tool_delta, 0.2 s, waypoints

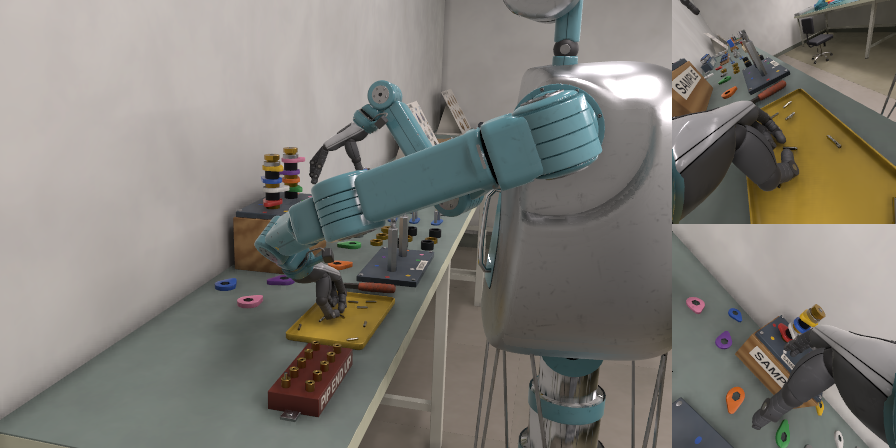R 8 297 1587, 0 100 0, -99 0 16, 96, tips 15 -12 123, 21 106 124, 4 106 125. L 8 513 1263, 32 94 -12, -34 0 -94, 5, tips 18 -33 106, 18 -61 108, 7 -43 74. Base. Camera 517, 0 25 97, 100 0 0

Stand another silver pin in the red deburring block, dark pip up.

R500500500 L499499505500500500499t500501500i500500500m500500500 B500500500
